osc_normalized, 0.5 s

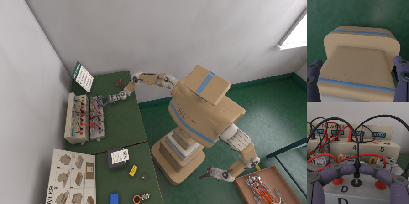R 498 -673 866, 95 -30 -4, -30 -95 0, 4, tips 0 -12 129, 0 9 130. L 26 314 502, -13 -23 -96, 99 7 -15, 126, tips 0 75 146, 0 -74 147. Base. Camera 592 222 1890, -39 -47 -80, -79 62 2

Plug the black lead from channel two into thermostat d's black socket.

[0.013, -0.005, -0.043, 0.000, 0.000, 0.000, 1.00, 0.000, 0.000, 0.000, 0.000, 0.000, 0.000, 0.000, 0.000, 0.000, 0.000, 0.000, 0.000, -1.00, 0.000, 0.000, 0.000, 0.000, 0.000, 0.000, 0.000, 0.000, 0.000]
